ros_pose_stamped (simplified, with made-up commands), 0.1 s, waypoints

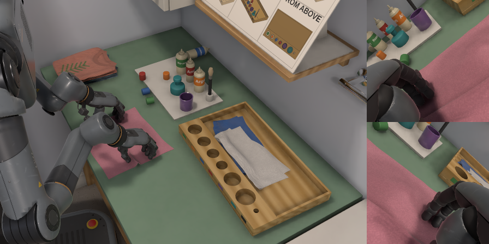R 350 -44 17, 2 2 -100, 95 32 2, 44, tips 17 17 123, 26 77 125, 6 78 124, -15 77 121. L 294 129 17, 2 1 -100, -95 -32 -2, 44, tips 16 -17 123, 26 -77 125, 6 -77 124, -15 -77 121. Camera 260 -930 991, 19 70 -69, 96 -27 -1
right_pose: {position: {x: 0.3503, y: -0.0439, z: 0.0170}, orientation: {x: 0.583, y: 0.813, z: 0.012, w: 0.003}}
right_gripper: {position: 0.0442}
right_thumb: {thumb_x: 0.0168, thumb_y: 0.0167, thumb_z: 0.1232}
right_index: {index_x: 0.0263, index_y: 0.0772, index_z: 0.1250}
right_middle: {middle_x: 0.0056, middle_y: 0.0776, middle_z: 0.1243}
right_ring: {ring_x: -0.0153, ring_y: 0.0768, ring_z: 0.1210}
left_pose: {position: {x: 0.2938, y: 0.1290, z: 0.0169}, orientation: {x: -0.811, y: 0.585, z: -0.003, w: 0.010}}
left_gripper: {position: 0.0438}
left_thumb: {thumb_x: 0.0164, thumb_y: -0.0169, thumb_z: 0.1233}
left_index: {index_x: 0.0263, index_y: -0.0774, index_z: 0.1249}
left_middle: {middle_x: 0.0056, middle_y: -0.0769, middle_z: 0.1243}
left_ring: {ring_x: -0.0153, ring_y: -0.0772, ring_z: 0.1212}

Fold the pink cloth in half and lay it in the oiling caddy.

right_pose: {position: {x: 0.3496, y: -0.0442, z: 0.0136}, orientation: {x: 0.589, y: 0.808, z: 0.009, w: 0.001}}
right_gripper: {position: 0.0438}
right_thumb: {thumb_x: 0.0167, thumb_y: 0.0175, thumb_z: 0.1233}
right_index: {index_x: 0.0265, index_y: 0.0779, index_z: 0.1249}
right_middle: {middle_x: 0.0056, middle_y: 0.0774, middle_z: 0.1242}
right_ring: {ring_x: -0.0157, ring_y: 0.0764, ring_z: 0.1210}
left_pose: {position: {x: 0.2936, y: 0.1291, z: 0.0129}, orientation: {x: -0.811, y: 0.585, z: 0.001, w: 0.008}}
left_thumb: {thumb_x: 0.0166, thumb_y: -0.0163, thumb_z: 0.1236}
left_index: {index_x: 0.0266, index_y: -0.0775, index_z: 0.1249}
left_middle: {middle_x: 0.0056, middle_y: -0.0769, middle_z: 0.1247}
left_ring: {ring_x: -0.0148, ring_y: -0.0770, ring_z: 0.1212}
